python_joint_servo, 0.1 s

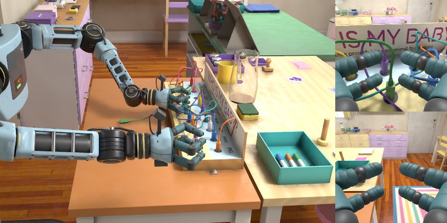R joints 108 84 -120 99 -40 -20 -139, 643 -459 226, 100 0 0, 0 -100 0, 19, tips 19 -18 109, 19 18 109, -19 18 109, -19 -18 109. L joints 87 29 -122 86 -28 -55 -138, 696 99 95, 98 -21 -1, -21 -98 0, 20, tips 19 18 109, 19 -18 109, -19 -20 109, -19 18 109. Torso joints 563. Base. Camera 462 -1283 696, 9 90 -42, 100 -9 2
right.servo_j([1.879, 1.462, -2.099, 1.731, -0.702, -0.347, -2.420])
right.gripper.move(0.019)
right.move_thumb(0.019, -0.018, 0.109)
right.move_index(0.019, 0.018, 0.109)
right.move_middle(-0.019, 0.018, 0.109)
right.move_ring(-0.019, -0.018, 0.109)
left.servo_j([1.519, 0.503, -2.123, 1.506, -0.487, -0.954, -2.413])
left.gripper.move(0.020)
left.move_thumb(0.019, 0.018, 0.109)
left.move_index(0.019, -0.018, 0.109)
left.move_middle(-0.019, -0.020, 0.109)
left.move_ring(-0.019, 0.018, 0.109)
torso.move(0.563)
base.move(0.000, 0.000, 0.000)

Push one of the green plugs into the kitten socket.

right.servo_j([1.879, 1.463, -2.099, 1.732, -0.701, -0.348, -2.421])
right.move_thumb(0.019, -0.018, 0.110)
right.move_index(0.019, 0.017, 0.109)
right.move_ring(-0.019, -0.019, 0.109)
left.servo_j([1.521, 0.515, -2.125, 1.530, -0.489, -0.968, -2.417])
left.gripper.move(0.019)
left.move_middle(-0.019, -0.021, 0.109)
